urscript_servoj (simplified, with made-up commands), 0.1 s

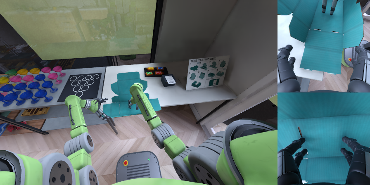R joints -21 -1 45 62 41 -124 -25, 527 -41 782, 11 0 -99, 2 100 0, 100, tips 18 -58 146, 18 58 146, -18 58 147, -18 -58 147. L joints 24 -6 59 40 87 -128 35, 514 214 794, 10 -66 -74, -99 -15 0, 126, tips 19 88 138, 18 -88 138, -18 -88 138, -18 88 138. Torso joints 659. Base. Head -7 52. Camera 108 -8 1499, 61 -7 -79, -12 -99 0
right: servoj([-0.3584, -0.0108, 0.7892, 1.0748, 0.7190, -2.1713, -0.4403])
right: rq_move(53)
right: set_thumb([0.018, -0.058, 0.146])
right: set_index([0.018, 0.058, 0.146])
right: set_middle([-0.018, 0.058, 0.147])
right: set_ring([-0.018, -0.058, 0.147])
left: servoj([0.4224, -0.0991, 1.0213, 0.6902, 1.5184, -2.2286, 0.6171])
left: rq_move(0)
left: set_thumb([0.019, 0.088, 0.138])
left: set_index([0.018, -0.088, 0.138])
left: set_middle([-0.018, -0.088, 0.138])
left: set_ring([-0.018, 0.088, 0.138])
set_torso([0.659])
set_base([0.000, 0.000, 0.0000])
set_head([-0.1189, 0.9020])

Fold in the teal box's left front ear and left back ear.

right: servoj([-0.3595, 0.0545, 0.7337, 1.0573, 0.6526, -2.0900, -0.5223])
right: rq_move(54)
right: set_middle([-0.018, 0.058, 0.146])
left: servoj([0.4227, -0.1004, 1.0224, 0.6908, 1.5193, -2.2294, 0.6173])
set_base([0.000, 0.000, 0.0001])
set_head([-0.1173, 0.9015])
